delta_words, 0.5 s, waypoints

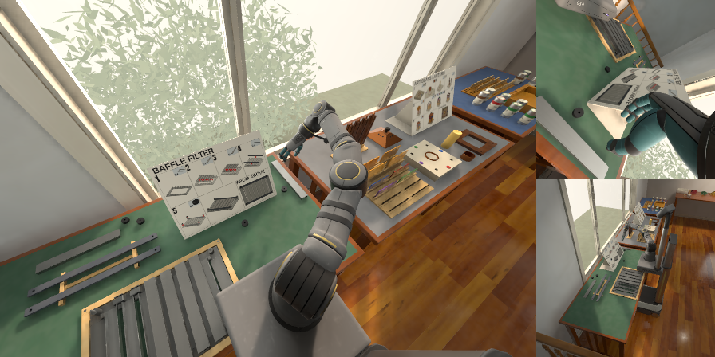R 92 575 609, -10 98 18, -86 0 -50, 43, tips 13 11 105, 18 67 105, 3 67 105. Base. Camera 743, 0 76 65, 100 0 0

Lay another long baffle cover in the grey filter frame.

R left 1 up 1 near 2 tipaway 0 open 1t500499500i500500500m500500500 B514487500
